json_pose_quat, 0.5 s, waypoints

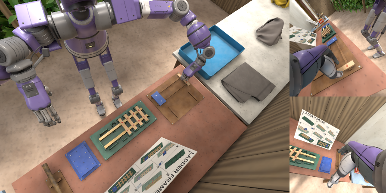R 431 -219 1182, 0 0 -100, 100 0 0, 96, tips 15 -12 123, 21 106 124, 4 106 125, -13 107 122. L 364 501 847, 0 0 -100, -27 96 0, 15, tips 15 -26 125, 15 -68 126, 6 -43 74, -10 -40 66. Base. Camera 754 -46 1770, -36 24 -90, 41 91 8
{"right": {"position": [0.431, -0.219, 1.182], "rotation": [0.000, 0.707, 0.707, 0.001], "gripper": 0.096, "thumb": [0.015, -0.012, 0.123], "index": [0.021, 0.106, 0.124], "middle": [0.004, 0.106, 0.125], "ring": [-0.013, 0.107, 0.122]}, "left": {"position": [0.364, 0.501, 0.847], "rotation": [0.002, 0.134, -0.991, 0.001], "gripper": 0.015, "thumb": [0.015, -0.026, 0.125], "index": [0.015, -0.068, 0.126], "middle": [0.006, -0.043, 0.074], "ring": [-0.010, -0.040, 0.066]}, "base": [0.000, 0.000, 0.000]}

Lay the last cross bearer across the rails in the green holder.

{"left": {"position": [0.365, 0.502, 0.824], "rotation": [0.001, 0.134, -0.991, -0.002], "gripper": 0.014, "index": [0.014, -0.068, 0.126]}}
